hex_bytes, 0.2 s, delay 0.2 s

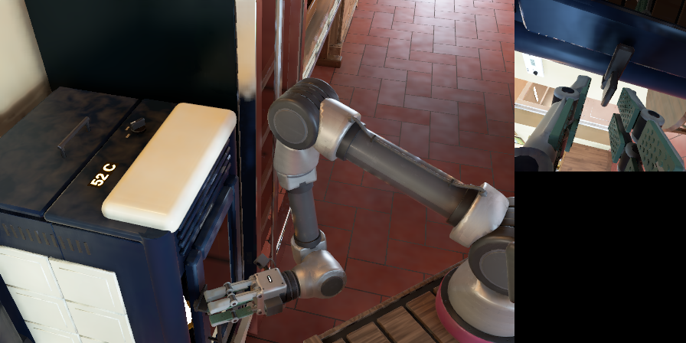R -87 885 625, -94 0 -34, 0 100 -1, 32. Camera 1680, 0 64 77, 100 0 0

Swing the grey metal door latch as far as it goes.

800800800800800800FFF
